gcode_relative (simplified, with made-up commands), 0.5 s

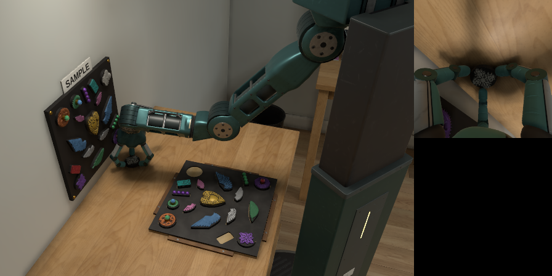R 461 370 9, 8 7 -99, -91 40 -4, 52, tips 0 -35 144, 29 17 143, -30 17 143. Base. Camera -556 720 906, 67 -42 -61, -54 -84 0

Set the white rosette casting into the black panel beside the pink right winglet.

G91 G1 X0.1 Y0.3 Z-2.1 A0.0 B0.0 C0.0 S48.3
M100 (thumb) 0.0 2.5 -6.9
M100 (index) 0.1 0.7 -5.2
M100 (middle) -0.2 0.7 -5.2
